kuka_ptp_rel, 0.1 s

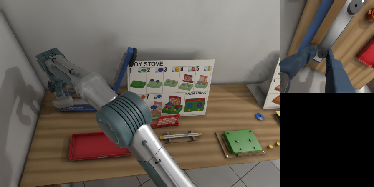R joints -7 53 51 0 75 -64, 752 86 84, 0 1 -100, -94 33 0, 31. Torso joints 56. Base. Camera 219 172 752, 43 -46 -78, -65 -76 9

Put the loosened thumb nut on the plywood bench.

PTP_REL {A1 -0.05, A2 0.67, A3 -1.36, A4 0.30, A5 1.02, A6 12.09}
